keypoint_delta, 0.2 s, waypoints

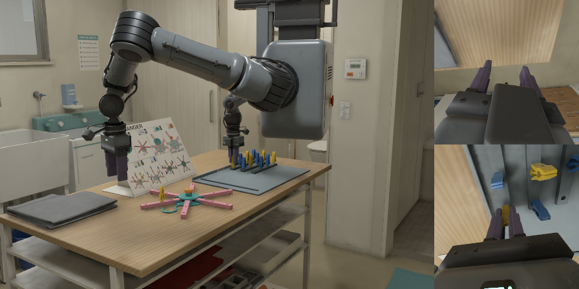R 74 488 2034, 0 100 0, 79 0 -61, 14. L -302 335 1242, 1 100 0, 62 0 -78, 59. Base. Camera 542, 0 20 98, 100 1 0

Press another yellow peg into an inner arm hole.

R500489499510500491489500508 L500500500 B500500500
